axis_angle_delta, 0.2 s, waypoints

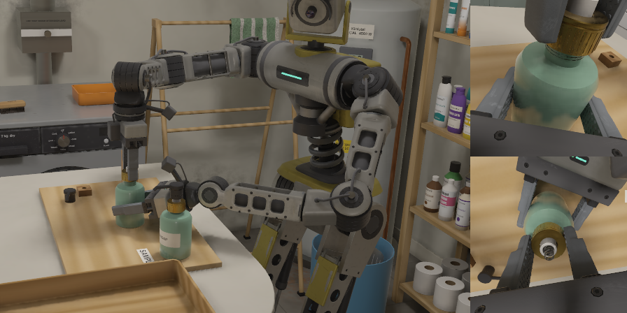R 556 -7 135, 0 0 -100, 26 97 0, 35. L 566 -18 56, 64 -72 -25, -75 -66 0, 63. Base. Camera 1234 1238 653, -58 -75 -32, -80 60 4

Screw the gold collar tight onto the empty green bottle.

right position: 0.0 0.0 -0.1; rotation: 0.00 0.00 -1.00 29.6; gripper: 2.9
left position: 0.0 0.0 0.0; rotation: 0.68 0.72 0.08 0.2; gripper: 5.3
base: 0.0 0.0 0.0
